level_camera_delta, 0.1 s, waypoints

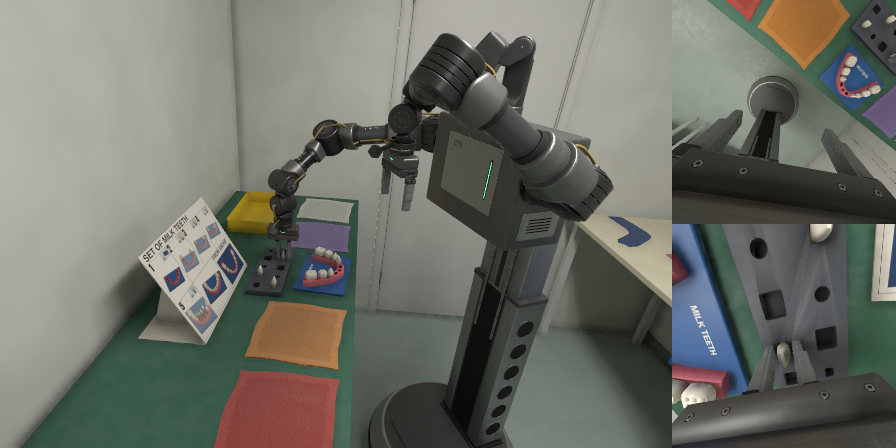R -155 745 1290, 0 100 0, -100 0 6, 24. L 177 375 978, 0 100 0, -33 0 94, 110. Base. Camera 1588, 2 43 90, 100 -6 0

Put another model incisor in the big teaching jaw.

R500500499500500500476
